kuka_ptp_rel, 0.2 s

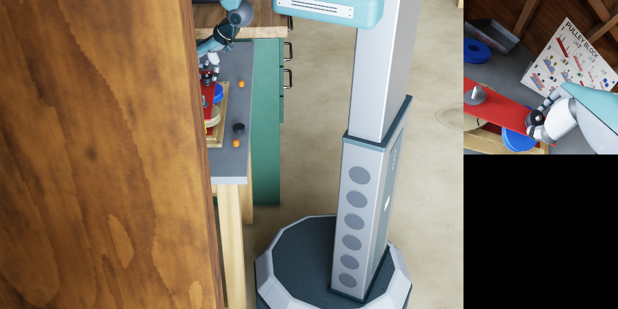R joints -9 73 127 -57 0, 411 72 957, -1 0 -100, 99 16 -1, 18, tips 16 23 124, 15 68 125, 6 44 73. Torso joints 966. Base. Camera -408 1299 1847, 40 -66 -63, -87 -48 -6

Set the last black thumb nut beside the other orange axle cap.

PTP_REL {A1 -0.01, A2 -0.08, A3 0.06, A4 0.01, A5 0.00}
GRIP(1.9)
SET_thumb({thumb_x -0.6, thumb_y 4.6, thumb_z -1.6})
SET_index({index_x 0.0, index_y -5.2, index_z -1.6})
SET_middle({middle_x 0.0, middle_y 0.0, middle_z -1.0})
